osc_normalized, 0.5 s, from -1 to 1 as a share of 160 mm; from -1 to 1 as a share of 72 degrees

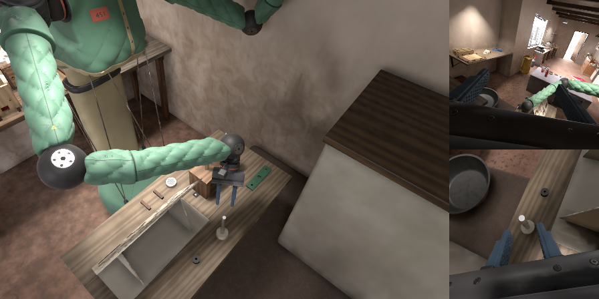R 829 -149 189, 30 -50 -81, -85 -52 0, 41. L 703 409 855, 41 -91 -7, -91 -42 0, 110. Camera 1096 -593 1084, -35 54 -76, 79 60 6

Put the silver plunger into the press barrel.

[0.024, -0.035, -0.056, 0.000, 0.000, -0.004, 0.25, -0.006, 0.001, 0.003, 0.000, 0.000, 0.000, -1.00]
